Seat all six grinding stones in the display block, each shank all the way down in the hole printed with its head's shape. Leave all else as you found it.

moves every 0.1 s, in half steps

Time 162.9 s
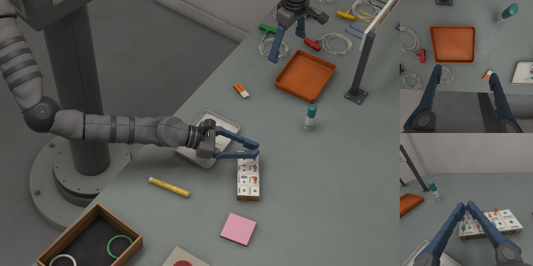C552 R551875525596526494494500400008e406839529 L576855606500600500433500426124e546805682

R500502500
R500506500
R500508500
R500508500
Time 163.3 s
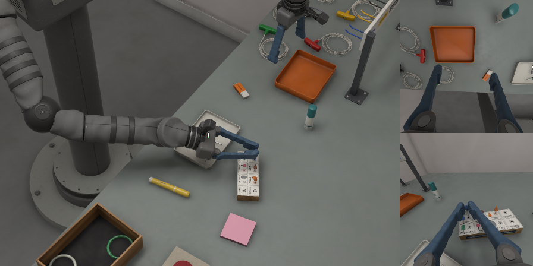C552 R551876525596526494494500400008e406839529 L576855606500600500433500426124e546805682

R500508500
R500508500
R500508500
R500510500
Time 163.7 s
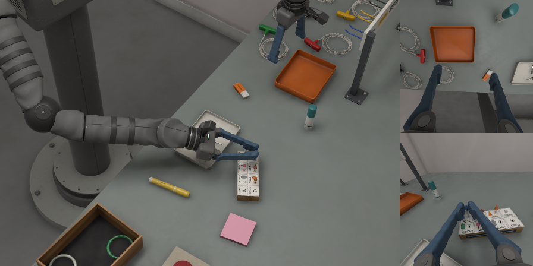C552 R551877525596526494494500400008e407840530 L576855606500600500433500426124e546805682

R500512500
R500514500
R500514500
R500512500
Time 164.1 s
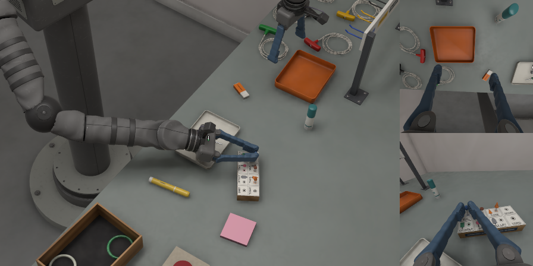C552 R551879525596526494494500400008e407841531 L576855606500600500433500426124e546805682

R500510500
hold
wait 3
R500502500500500500511
hold
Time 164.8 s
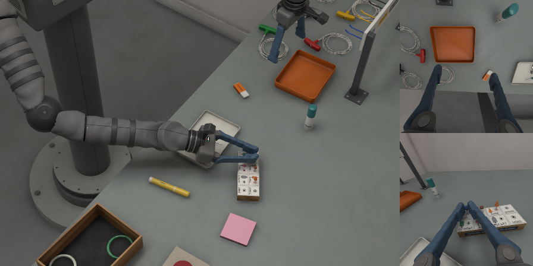C552 R551880525596526494494500400008e407842531 L576855606500600500433500426124e546805682

hold
hold
hold
hold
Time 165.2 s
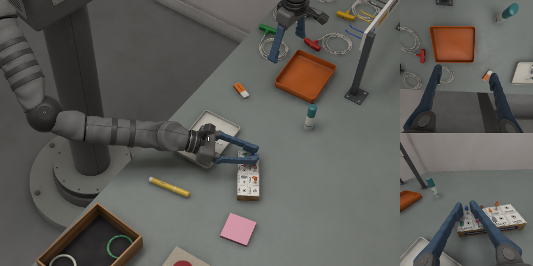C552 R551880525596526494494500400019e407842531 L576855606500600500433500426124e546805682

R492488503506502501500
R478472505514504502500
R466462507541512507500
R460468510574524516500
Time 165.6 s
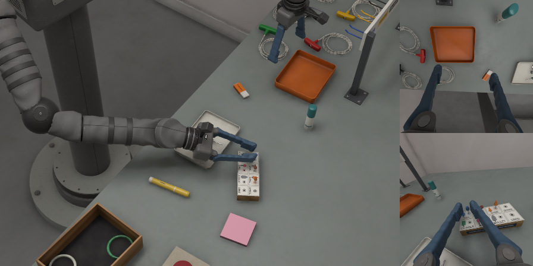C552 R548877526596528494492508401019e404840528 L576855606500600500433500426124e546805682

R460478510602536522500
R463490514617546527500
R466496513621554529500
R470500513621560529500
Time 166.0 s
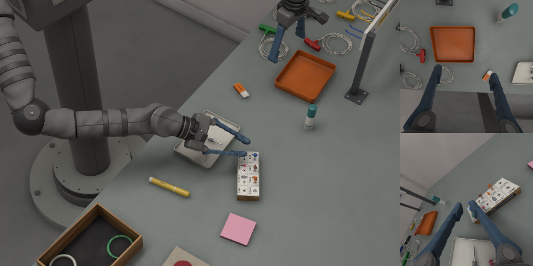C552 R542874527590543494467558426019e401834523 L576855606500600500433500426124e546805682

R472502514618566530500
R472502514617572529500
R472504514612578529500
R473504512608584529500e526504516
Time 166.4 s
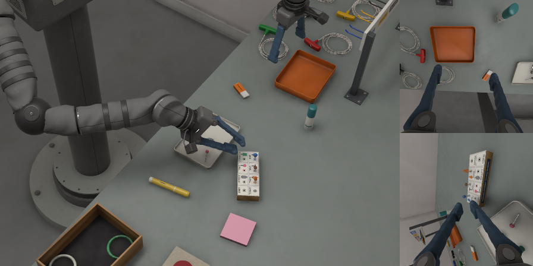C552 R538875529580560495439579491019e403835524 L576855606500600500433500426124e546805682

R474504510602590531500
R475504511598596531500
R474506508593600531500
R474506508587604531500
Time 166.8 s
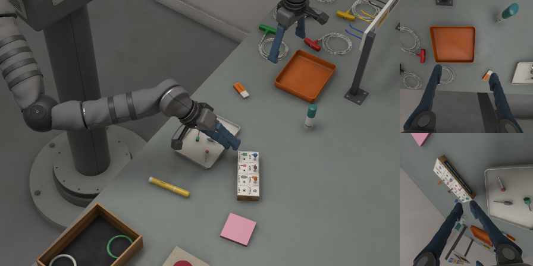C552 R534875530566575496442554561019e408835527 L576855606500600500433500426124e546805682

R474506508583610531500
R474506510576614532500
R474508510571618532500
R474508508565620532500
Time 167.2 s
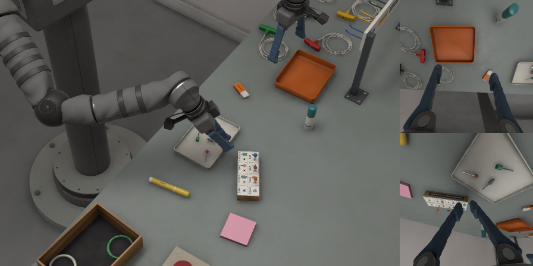C552 R530876532549587497487511599019e415833530 L576855606500600500433500426124e546805682

R474510510560624532500
R474508510553626533500
R474510510546628534500
R472512509540630533500
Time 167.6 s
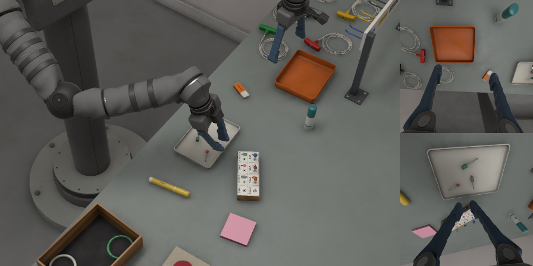C552 R525878533531595498553484583019e423830534 L576855606500600500433500426124e546805682

R472514509533632535500
R471516511526634534500
R468520512520630533500
R466526513513620530500
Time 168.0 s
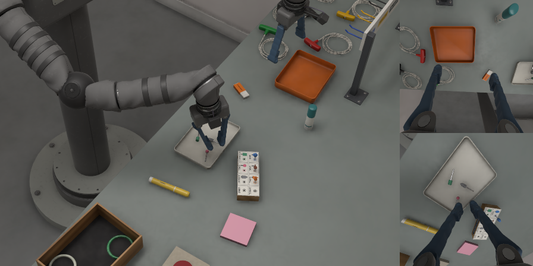C552 R521880535511599499596489525019e431826539 L576855606500600500433500426124e546805682

R468534512506594525500
R475540511503558517500
R482536505
R489524504
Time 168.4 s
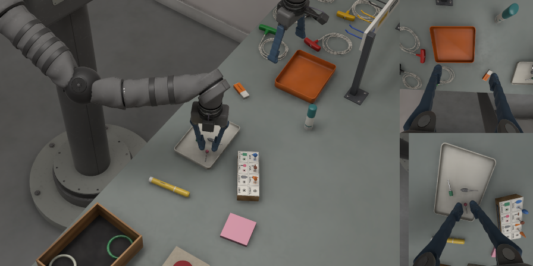C552 R516886536500600500599500484019e433826542 L576855606500600500433500426124e546805682

R497512503500504500500
R499504502
hold
hold
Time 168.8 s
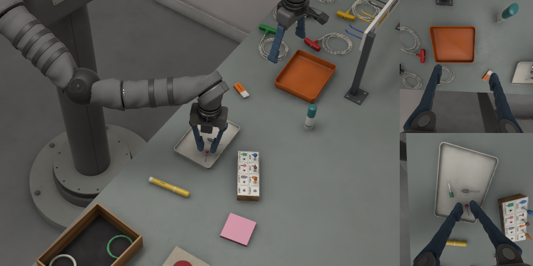C552 R516888537500600500598500483019e433826542 L576855606500600500433500426124e546805682

R500510500500500500495
R503520499
R502524501
R502522501
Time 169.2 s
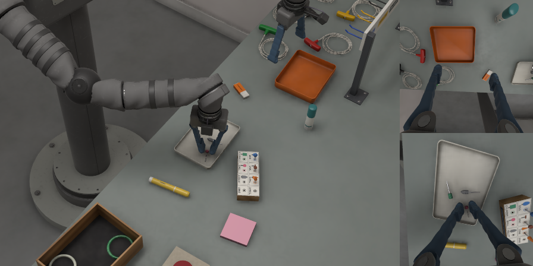C552 R516890537500600500598500483014e433827543 L576855606500600500433500426124e546805682

R500514500
hold
hold
R500502500500500500493
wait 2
